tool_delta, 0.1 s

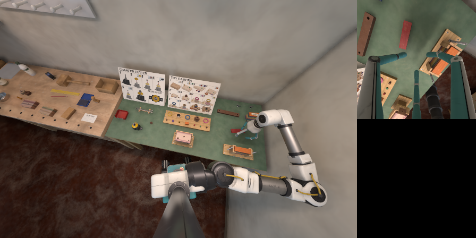R 471 863 266, 0 100 0, -22 0 -98, 64, tips 0 -38 200, 33 19 199, -33 19 199. Base. Head -8 66. Camera 1867, -1 91 41, 100 1 0

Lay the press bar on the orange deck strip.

R478427501500500502501t500499500i500500500m500500500 B500500500
